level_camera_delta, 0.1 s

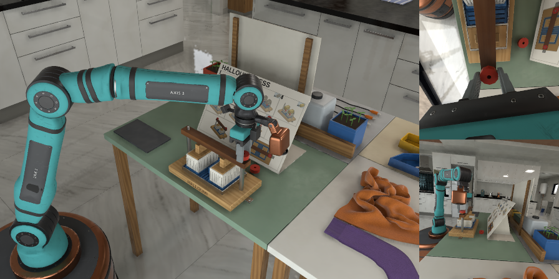R 107 735 936, 0 100 0, 55 0 84, 37. Camera 913, 0 59 81, 100 0 0

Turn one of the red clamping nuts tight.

R499500501500578500490
